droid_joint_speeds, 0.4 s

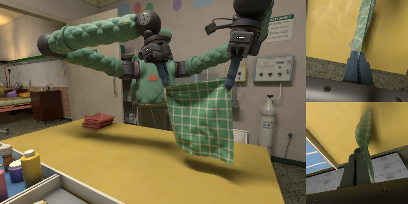R joints 105 45 -95 105 94 -74 -160, 815 -142 1129, 25 22 -94, -65 76 0, 2. L joints 102 17 -97 63 113 -91 -87, 948 4 1125, -14 -15 -98, -74 67 0, 2. Torso joints 653. Base. Camera 1330 -298 1143, -97 20 -16, 21 98 -2

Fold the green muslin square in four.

[-0.07, -0.05, -0.07, 0.03, -0.13, 0.03, 0.07, 1.00, -0.07, 0.08, -0.02, 0.13, -0.04, 0.15, 0.03, 1.00, 0.001, 0.000, 0.000, 0.000]
